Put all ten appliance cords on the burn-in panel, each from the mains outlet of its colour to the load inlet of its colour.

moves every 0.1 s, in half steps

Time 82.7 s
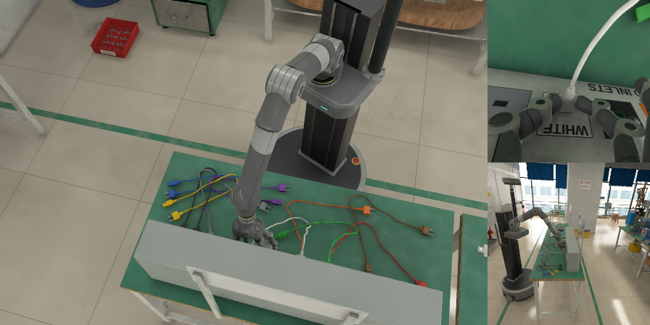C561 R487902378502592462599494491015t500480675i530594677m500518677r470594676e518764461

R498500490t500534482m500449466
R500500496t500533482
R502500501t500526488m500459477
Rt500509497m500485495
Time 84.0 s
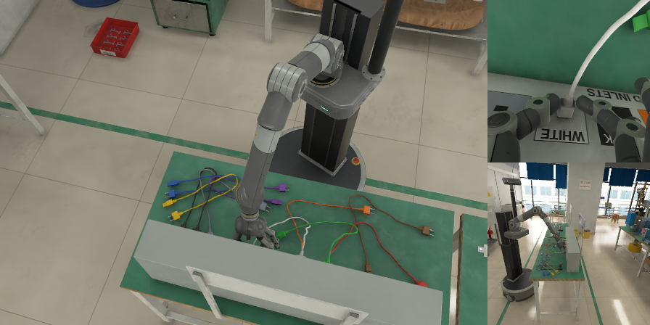C561 R488902382498593462599498490020t500477674i530594677m500520678r470594676e520761462

R505504515
R500500504501500503500t500501501i500510495m500502500r500510495
Rt500499501i500519489r500517491
Rt500499502i500529481m500497501r500528481
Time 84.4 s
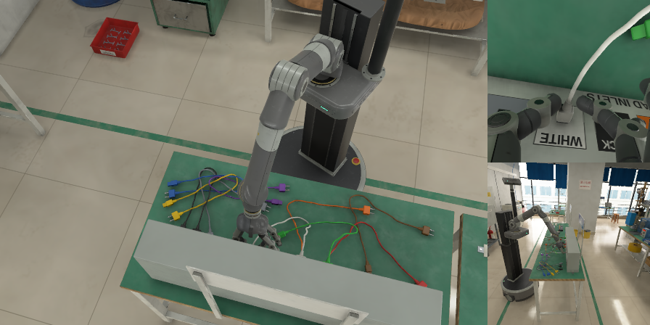C561 R489903384496593463599500489020t500478674i530603672m500521678r470603672e521760462

Rt500502501
Rt500503501m500496500
R501500498t500504501m500494500
Rt500504501m500494500
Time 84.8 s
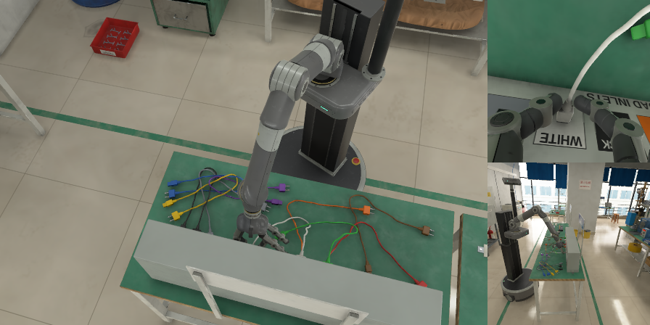C561 R489903383496593463599500490013t500480676i530624657m500516678r470624657e521760462

Rt500505500m500495500
Rt500506500m500494500
Rt500506497i500499501m500491496r500500501
Rt500517492i500494505m500473486r500496504
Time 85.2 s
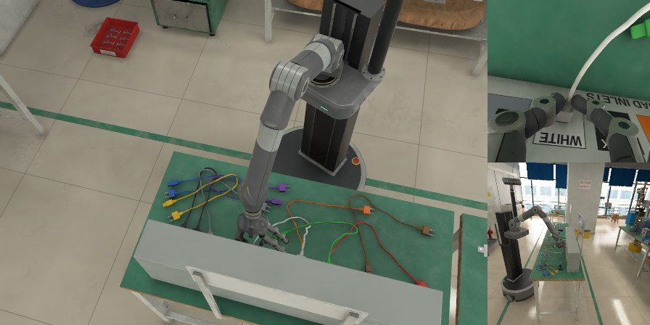C561 R489903383496593463599500489006t500483676i530624657m500512679r470625657e521760461

Rt500528484i500493506m500458472r500493506
Rt500531483i500492506m500455470r500493506
R500500500t500526487i500492506m500462477r500492506
R499500497t500527486i500492506m500460475r500492506
